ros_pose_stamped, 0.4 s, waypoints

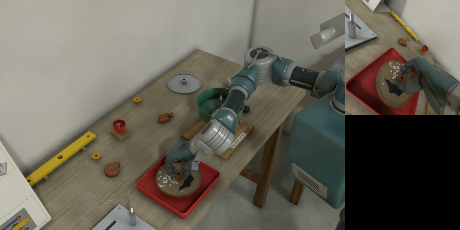R 353 265 47, 1 0 -100, 90 43 0, 15, tips 15 32 124, 24 62 125, 7 61 125, -10 43 56, -22 41 51. Base. Camera -253 721 935, 62 -44 -65, -60 -80 -2
pose: {position: {x: 0.3529, y: 0.2648, z: 0.0472}, orientation: {x: 0.533, y: 0.846, z: 0.000, w: 0.004}}
gripper: {position: 0.0152}
thumb: {thumb_x: 0.0150, thumb_y: 0.0316, thumb_z: 0.1244}
index: {index_x: 0.0237, index_y: 0.0624, index_z: 0.1251}
middle: {middle_x: 0.0065, middle_y: 0.0612, middle_z: 0.1251}
ring: {ring_x: -0.0102, ring_y: 0.0429, ring_z: 0.0560}
little: {little_x: -0.0219, little_y: 0.0413, little_z: 0.0506}
base: {forward: 0.0000, left: 0.0000, turn_left: 0.000}

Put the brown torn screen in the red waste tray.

pose: {position: {x: 0.3537, y: 0.2617, z: 0.0243}, orientation: {x: 0.533, y: 0.846, z: 0.002, w: 0.006}}
gripper: {position: 0.0006}
thumb: {thumb_x: 0.0155, thumb_y: 0.0401, thumb_z: 0.1219}
index: {index_x: 0.0232, index_y: 0.0579, index_z: 0.1236}
middle: {middle_x: 0.0065, middle_y: 0.0578, middle_z: 0.1236}
ring: {ring_x: -0.0106, ring_y: 0.0423, ring_z: 0.0558}
little: {little_x: -0.0215, little_y: 0.0413, little_z: 0.0505}
base: {forward: 0.0000, left: -0.0001, turn_left: -0.001}
